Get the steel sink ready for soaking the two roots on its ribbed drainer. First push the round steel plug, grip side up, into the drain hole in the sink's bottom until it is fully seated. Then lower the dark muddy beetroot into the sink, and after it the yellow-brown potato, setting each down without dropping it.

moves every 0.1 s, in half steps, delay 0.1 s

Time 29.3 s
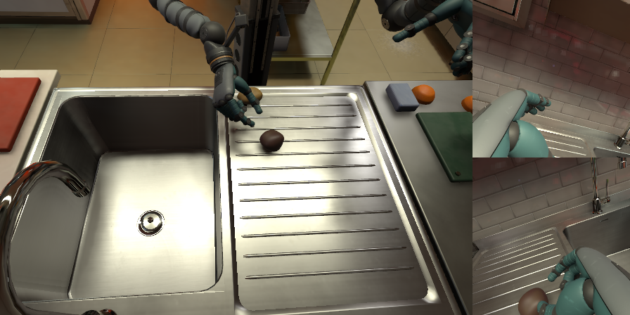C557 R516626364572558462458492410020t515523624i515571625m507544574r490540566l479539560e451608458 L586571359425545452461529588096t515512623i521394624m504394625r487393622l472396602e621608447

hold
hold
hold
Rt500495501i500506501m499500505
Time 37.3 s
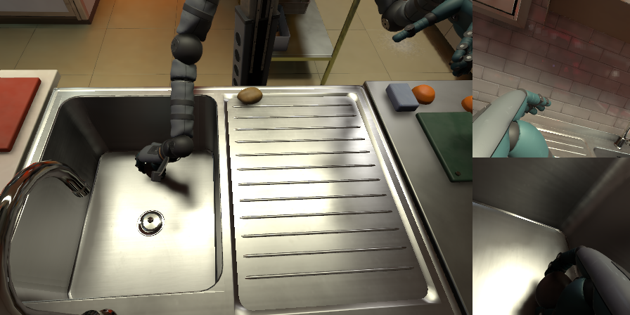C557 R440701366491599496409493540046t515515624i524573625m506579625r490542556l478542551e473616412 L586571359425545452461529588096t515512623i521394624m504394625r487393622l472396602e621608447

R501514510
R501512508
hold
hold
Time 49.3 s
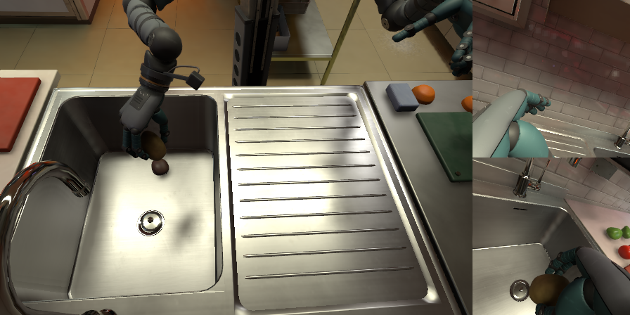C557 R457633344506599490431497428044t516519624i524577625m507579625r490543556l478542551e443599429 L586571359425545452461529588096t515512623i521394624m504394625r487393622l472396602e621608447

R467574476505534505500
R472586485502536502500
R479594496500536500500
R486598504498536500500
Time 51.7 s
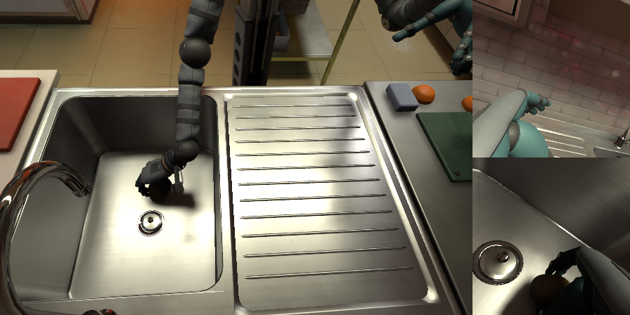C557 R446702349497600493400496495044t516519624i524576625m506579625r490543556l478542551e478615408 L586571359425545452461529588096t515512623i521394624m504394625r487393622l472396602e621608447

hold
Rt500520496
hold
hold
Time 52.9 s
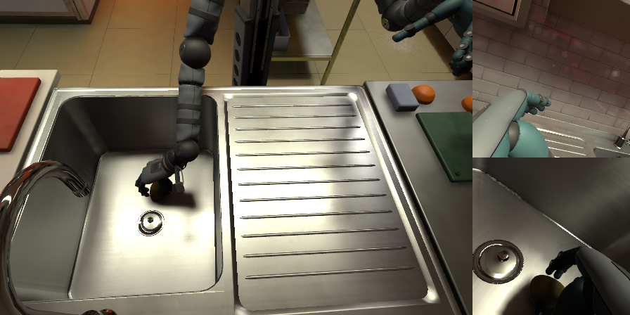C557 R446702349497600493400496495051t516515624i524580625m506583626r490543556l478542551e478616408 L586571359425545452461529588096t515512623i521394624m504394625r487393622l472396602e621608447

R500478502i500508500m501506500r500498507l501498505
R500460502r500499504l500500503
R498436502r500501503l500501503
R500416504r500500502l500500502
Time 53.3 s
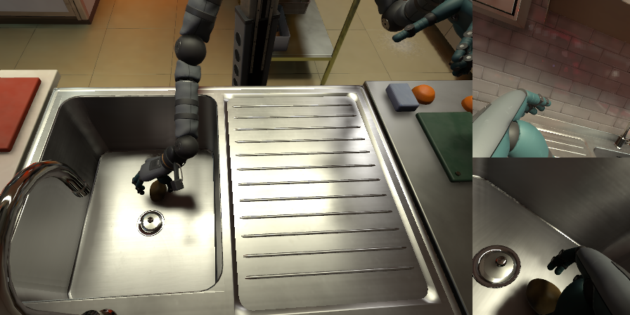C557 R446696349496600493400496496070t516505624i524589625m506590626r490541563l478540556e475617412 L586571359425545452461529588096t515512623i521394624m504394625r487393622l472396602e621608447

R500404504498500500500r500500502
R500400502496500500500t499500500e456486521
R500400502494500499500r500500501l501500501e458482517
R498402502492500499500r500499501e462482517
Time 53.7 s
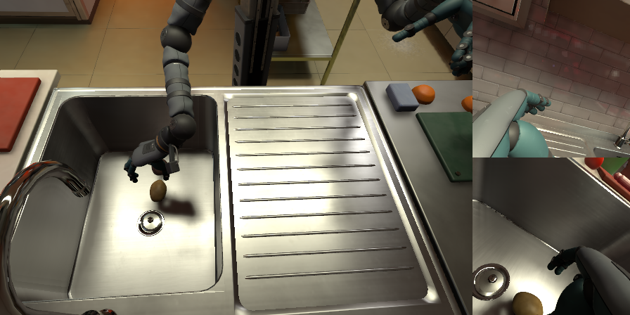C557 R446675349496599490400496496071t515504624i524589625m507590626r490541565l478540558e465615420 L586571359424545452461529588096t515512623i521394624m504394625r487393622l472396602e621608447

R498402504488500499500
R498400504486500500500r500499501l500499501
R498400502486500500500
R498404502488500499500
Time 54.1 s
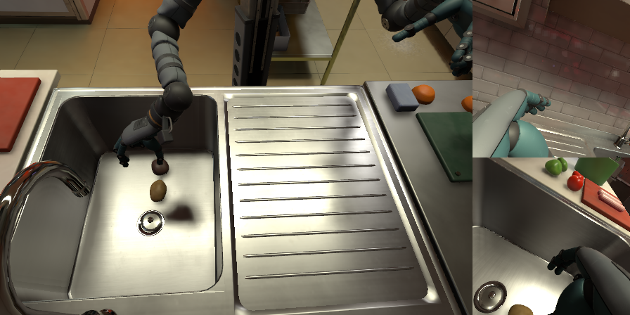C557 R445653349497598481400496496071t515504624i524589625m507590626r490540566l478539559e457612425 L586571359424545452461529588096t515512623i521394624m504394625r487393622l472396602e621608447

R497406504490500499500e477480497
R497412504490498499500e479478492
R498432502492500499500e487484492
R500454502
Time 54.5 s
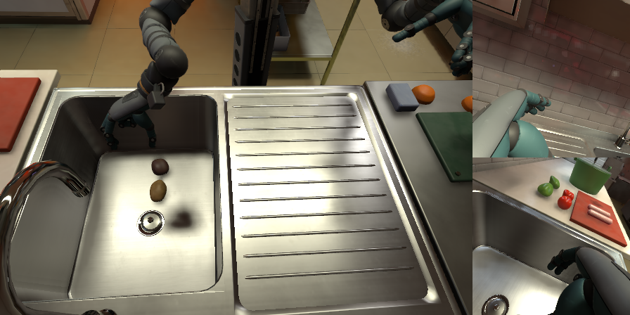C557 R445633349497596473400496496071t515504624i524589625m507590626r490540566l478539559e452608425 L586571359425545452461529588096t515512623i521394624m504394625r487393622l472396602e621608447

R500476502498500500500
hold
hold
hold
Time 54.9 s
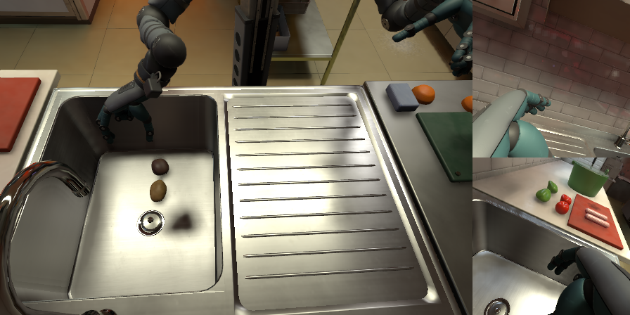C557 R445629349497596472400496496071t515504624i524589625m507590626r490540566l478539559e451606424 L586571359425545452461529588096t515512623i521394624m504394625r487393622l472396602e621608447

hold
hold
hold
hold
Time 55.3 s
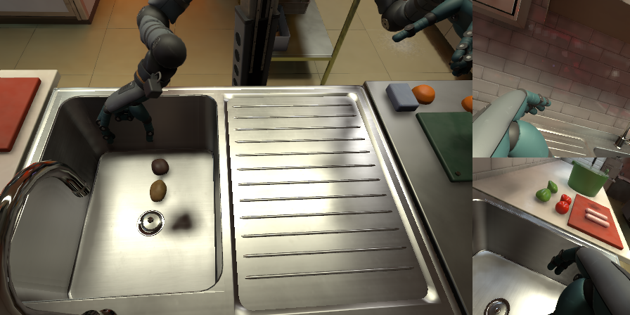C557 R445629349497596472400496496071t515504624i524589625m507590626r490540566l478539559e451606424 L586571359425545452461529588096t515512623i521394624m504394625r487393622l472396602e621608447

hold
hold
hold
hold
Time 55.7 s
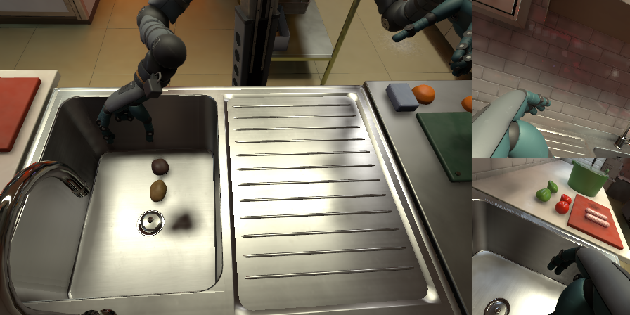C557 R445629349497596472400496496071t515504624i524589625m507590626r490540566l478539559e451606424 L586571359425545452461529588096t515512623i521394624m504394625r487393622l472396602e621608447

hold
hold
hold
hold
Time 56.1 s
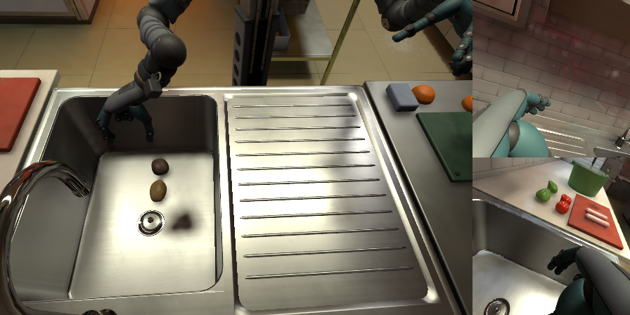C557 R445629349497596472400496496071t515504624i524589625m507590626r490540566l478539559e451606424 L586571359425545452461529588096t515512623i521394624m504394625r487393622l472396602e621608447

done
